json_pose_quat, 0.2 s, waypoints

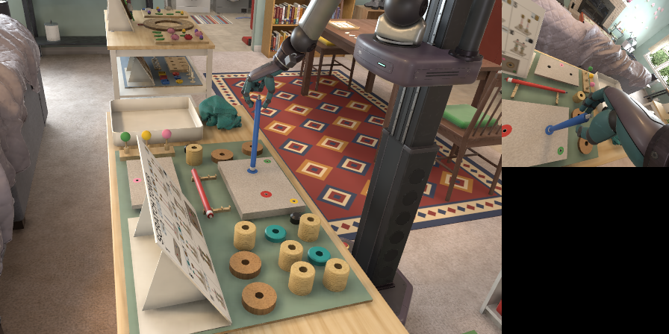R 454 -70 281, -1 -2 -100, 90 -44 0, 27, tips 14 26 124, 24 67 125, 7 68 125, -10 40 66, -21 40 59. Base. Camera 881 1063 773, -30 -81 -51, -95 31 8
{"arm": {"position": [0.454, -0.070, 0.281], "rotation": [0.005, 0.848, 0.530, -0.008], "gripper": 0.027, "thumb": [0.014, 0.026, 0.124], "index": [0.024, 0.067, 0.125], "middle": [0.007, 0.068, 0.125], "ring": [-0.010, 0.040, 0.066], "little": [-0.021, 0.040, 0.059]}, "base": [0.000, 0.000, 0.000]}

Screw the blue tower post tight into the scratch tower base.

{"arm": {"position": [0.454, -0.067, 0.282], "rotation": [0.000, 0.641, 0.768, -0.002], "thumb": [0.015, 0.025, 0.124], "index": [0.024, 0.068, 0.125], "ring": [-0.010, 0.041, 0.066], "little": [-0.022, 0.040, 0.059]}}
